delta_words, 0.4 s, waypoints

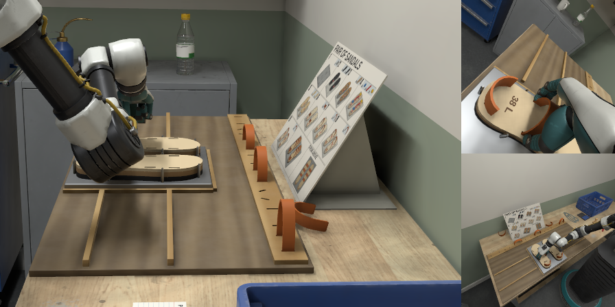R -213 458 1636, 3 100 2, -5 -1 100, 60, tips 14 8 124, 24 83 125, 6 83 124, -10 43 55, -22 42 50. Base. Camera 525, 1 29 96, 100 -3 0

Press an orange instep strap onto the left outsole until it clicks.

R right 2 down 1 away 2 tipaway 0 close 15t504540492i499480497m500480495r500500500l500500500 B500500500
